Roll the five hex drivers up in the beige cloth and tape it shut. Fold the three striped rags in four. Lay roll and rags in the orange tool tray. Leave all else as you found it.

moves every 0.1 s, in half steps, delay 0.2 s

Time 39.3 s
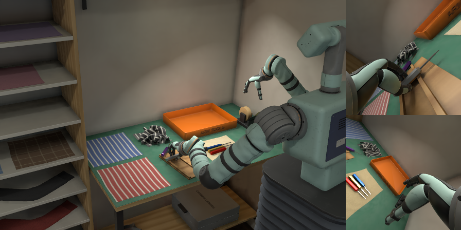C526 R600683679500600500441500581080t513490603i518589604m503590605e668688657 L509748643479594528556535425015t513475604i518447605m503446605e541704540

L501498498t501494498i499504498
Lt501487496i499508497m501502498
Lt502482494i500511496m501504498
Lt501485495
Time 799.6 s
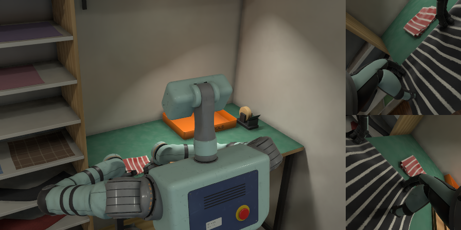C526 R484751594505600492452510587054t513507604i518576605m503571605e568705582 L445751573505599491548490413050t513492605i518430605m503430605e413697494

Ri500500501m500506500 Lm500494502
R499502504i500499500 L498502503
R497502508i500499500 L498502506
R496502509i500499500 L497502508m501493501
R495502511i500499501m500503501 L495502507
R495502511 L495502507
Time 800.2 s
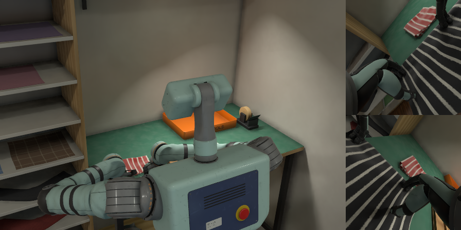C526 R483751595505600492452510587054t513507604i518574605m504573605e567705582 L445751574505599491548490413049t513492605i518430605m503431606e413697494

R496502509i500499500 L497502508m500492501
R496502509m500503501 L497502508
R495500511m500503501 L495502507m500492501
R495500511i500502500 L495502507
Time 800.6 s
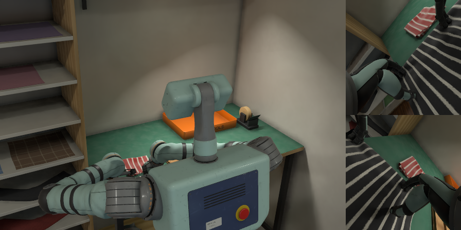C526 R482751598505600492452510587052t513507604i518571606m504572605e566704582 L444751575505599491548490413049t513492605i518430605m504430605e413697495

R496502512 L495502507m499491501
R497500508m500502500 L497502505
R499500504i500499500
Ri500499500
